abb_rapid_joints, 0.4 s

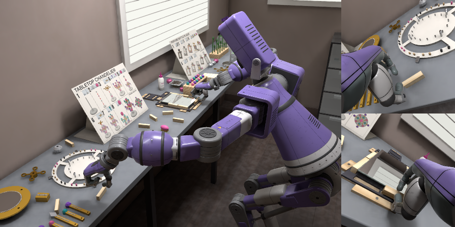R joints 139 67 -117 126 28 -52 83, 566 -222 26, 30 4 -95, 95 6 30, 2, tips 18 34 106, 19 57 108, 6 45 64, -10 42 58. L joints 129 89 -90 58 99 -56 -18, 466 694 59, 0 0 -100, -96 -28 0, 11, tips 18 -28 106, 18 -65 108, 7 -43 74, -10 -40 66. Torso joints 254. Base. Camera -289 1344 827, 50 -74 -45, -84 -54 -3
T_ROB_R: MoveAbsJ [139.1,67.5,-117.0,126.3,27.7,-52.0,83.2], vmax, fine, tool0;
T_ROB_R: g_MoveTo 2.0;
T_ROB_R: Set_thumb [17.6,33.9,106.3];
T_ROB_R: Set_index [19.1,57.0,108.0];
T_ROB_R: Set_middle [6.3,44.9,64.1];
T_ROB_R: Set_ring [-9.8,42.0,57.5];
T_ROB_L: MoveAbsJ [129.0,89.2,-89.6,57.9,99.3,-56.4,-17.8], vmax, fine, tool0;
T_ROB_L: g_MoveTo 10.9;
T_ROB_L: Set_thumb [17.7,-28.3,106.3];
T_ROB_L: Set_index [17.7,-65.1,107.9];
T_ROB_L: Set_middle [6.5,-43.4,73.9];
T_ROB_L: Set_ring [-9.9,-40.3,65.9];
Set_torso [253.6];
Set_base [0.0,0.0,0.0];

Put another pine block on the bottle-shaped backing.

T_ROB_R: MoveAbsJ [138.6,67.3,-116.9,126.3,27.1,-52.1,83.6], vmax, fine, tool0;
T_ROB_R: g_MoveTo 0.0;
T_ROB_R: Set_thumb [18.1,37.9,104.3];
T_ROB_R: Set_index [19.5,53.1,105.8];
T_ROB_R: Set_ring [-9.8,41.3,58.2];
T_ROB_L: g_MoveTo 11.1;
T_ROB_L: Set_thumb [17.6,-27.5,106.3];
T_ROB_L: Set_index [17.4,-65.7,107.8];
T_ROB_L: Set_middle [6.5,-43.6,73.9];
T_ROB_L: Set_ring [-9.9,-40.2,66.0];
Set_base [0.1,-0.1,0.0];
